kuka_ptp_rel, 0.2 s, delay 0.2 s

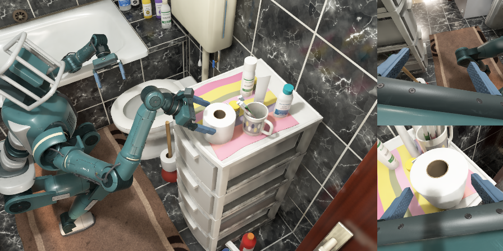R joints 118 60 -65 78 -120 94 27, 536 -495 1003, 77 -32 -55, -37 -93 1, 110. L joints 51 40 -24 118 -67 84 -46, 366 77 762, -12 -86 -49, -93 27 -25, 110. Torso joints 22. Camera 147 -1082 1844, 29 55 -78, 88 -48 -1

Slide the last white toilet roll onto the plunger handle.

R: PTP_REL {A1 0.91, A2 -1.25, A3 -2.61, A4 -3.63, A5 0.74, A6 -2.22, A7 -1.01}
L: PTP_REL {A1 -0.11, A2 0.03, A3 0.02, A4 0.04, A5 -0.02, A6 -0.03, A7 -0.07}
